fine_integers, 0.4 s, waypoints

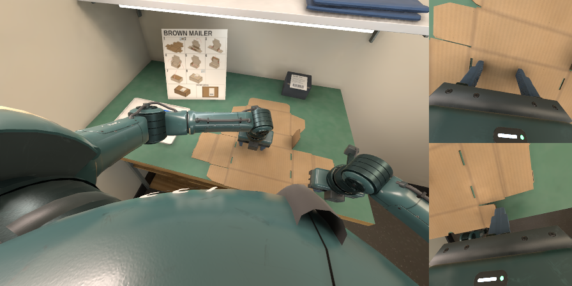R 411 -178 60, 27 1 -96, 13 -99 3, 0. L 519 58 17, 31 5 -95, 15 -99 0, 71. Base. Head 24 53. Camera 92 29 567, 55 24 -80, 41 -91 0
41081,-17789,6002,30938,2123,4254,0,51915,5849,1704,-30685,-2340,-4935,7142,0,0,0,4210,9322

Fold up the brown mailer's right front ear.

39820,-11558,4451,33660,1766,4140,0,51848,5846,-189,-30712,-2335,-4738,7167,5,-4,3,4208,9320
